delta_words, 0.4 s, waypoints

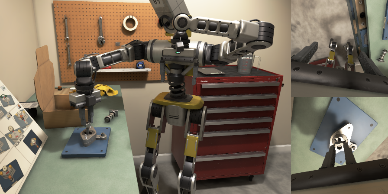R -228 373 833, -1 100 0, 67 0 74, 23. L 126 205 843, 0 100 0, -93 0 38, 110. Base. Camera 472, 0 31 95, 100 -1 0

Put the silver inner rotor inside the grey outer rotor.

R down 19 close 6 L right 0 B500500500
